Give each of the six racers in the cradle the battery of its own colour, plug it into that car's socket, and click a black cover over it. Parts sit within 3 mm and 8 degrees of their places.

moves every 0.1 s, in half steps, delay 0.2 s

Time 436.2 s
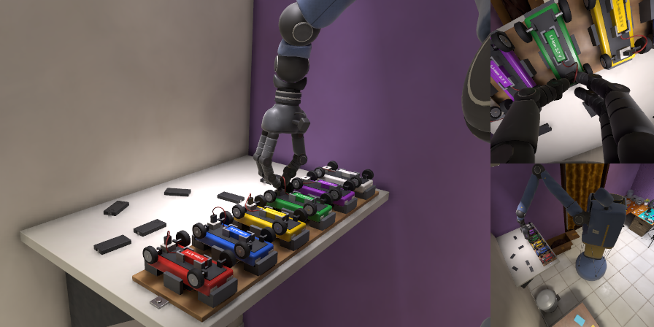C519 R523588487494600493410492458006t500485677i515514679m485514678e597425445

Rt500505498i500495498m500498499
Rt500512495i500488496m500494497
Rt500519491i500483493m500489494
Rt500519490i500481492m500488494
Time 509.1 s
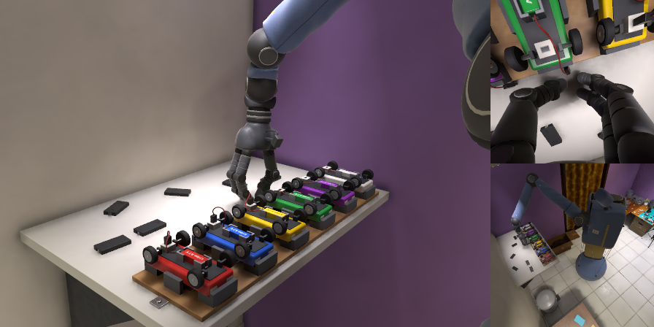C519 R506599493496599487418489444016t500480676i515519678m485518678e583439457

R511484533513474500500
R517488539515468498500e467482490
R520488537515468498500e466482488
R514490529513472498500e473488492
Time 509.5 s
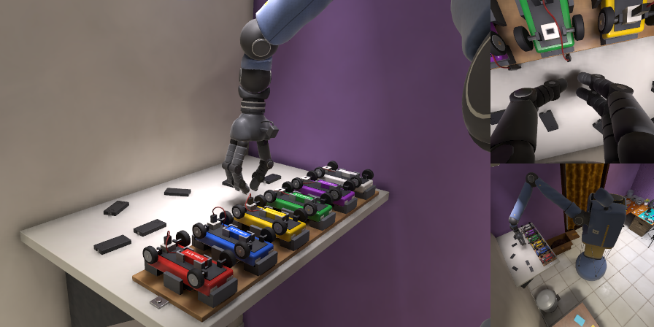C519 R506596500498600493428494431016t500480676i515519678m485518678e579435455

R513492521509480499500
R507494511504490499500
R504496501
hold
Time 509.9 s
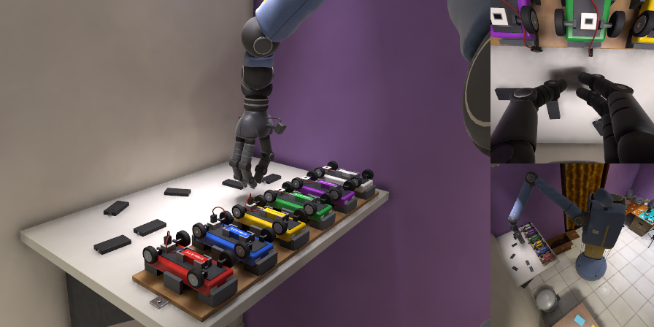C519 R509595505500600499439499421016t500480676i515519678m485518678e575432453

hold
hold
hold
hold
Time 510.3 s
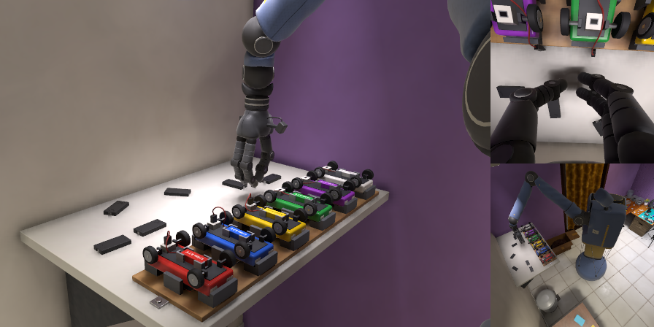C519 R509595505500600500439500421016t500480676i515519678m485518678e575432453

hold
R491496483t500497500i500502500m500503500
R477498466t500493500i500507500m500507500
R466498452
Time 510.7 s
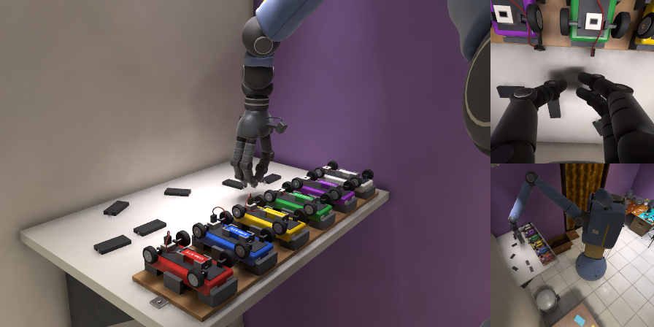C519 R509595505500600500439500421016t500480676i515519678m485518678e575431453

R461498444
R459498442
R460498446
R469498457500500500500
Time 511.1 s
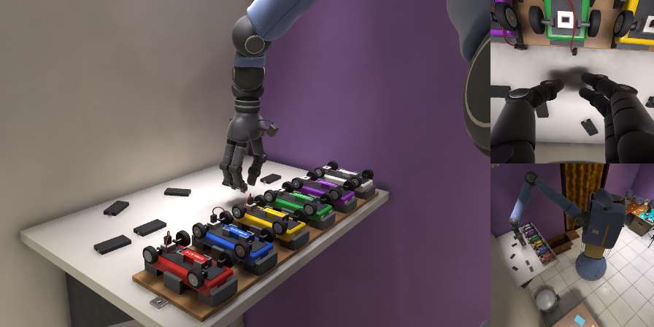C519 R501595494500600500439500421029t500473677i515525678m485525678e573432453

R478496468
R489496482
R498496493
hold
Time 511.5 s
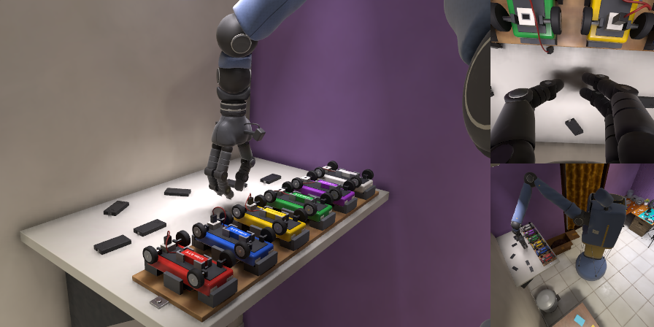C519 R494595486500600500439500421029t500473676i515526678m485525678e571432453

hold
R502496499
hold
hold
